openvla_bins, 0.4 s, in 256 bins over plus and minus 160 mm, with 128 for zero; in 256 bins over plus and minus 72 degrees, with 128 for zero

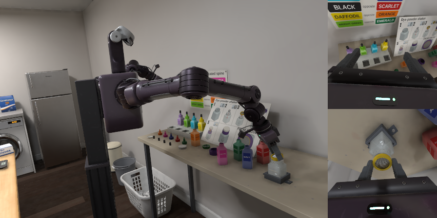R 469 190 931, 49 86 13, 7 -19 98, 46. L 34 -150 1564, 84 50 21, 21 7 -98, 110. Base. Camera 509, -9 -98 -18

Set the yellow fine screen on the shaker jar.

125 128 128 128 128 128 85 128 128 128 128 128 128 255 128 128 128
